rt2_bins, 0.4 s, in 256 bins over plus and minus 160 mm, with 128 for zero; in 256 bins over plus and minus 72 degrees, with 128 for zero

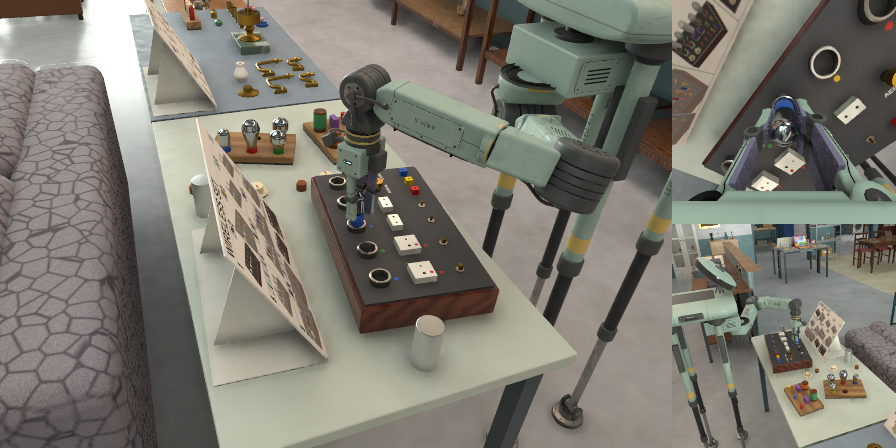R 608 39 122, 0 0 -100, -84 -54 0, 27. Base. Camera 966 831 727, -29 -75 -60, -94 34 3

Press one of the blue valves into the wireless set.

0 128 128 121 128 128 128 218 128 128 128
